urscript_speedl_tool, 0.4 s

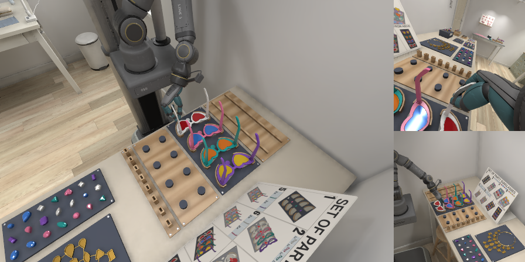R -80 500 407, 23 91 -36, -87 3 -48, 0, tips 14 31 104, 14 44 106, 6 37 55. Base. Camera 1434, -1 82 57, 100 2 0

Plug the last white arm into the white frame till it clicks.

speedl(in_tool([-0.004, 0.000, 0.011, 0.00, 0.00, 0.00]), a=5)
rq_move(255)
set_thumb([0.000, 0.000, 0.000])
set_index([0.000, 0.000, 0.000])
set_middle([0.000, 0.000, 0.000])
set_base([0.000, 0.000, 0.000])
